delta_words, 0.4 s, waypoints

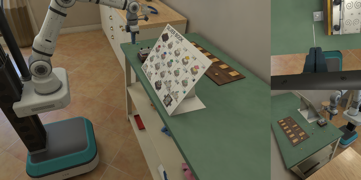R -16 559 1157, 3 100 1, 31 0 -95, 1. Base. Camera 1506, 0 64 77, 100 1 0

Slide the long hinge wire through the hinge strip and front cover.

R left 6 up 5 near 60 tipright 1 close 1 B500500500
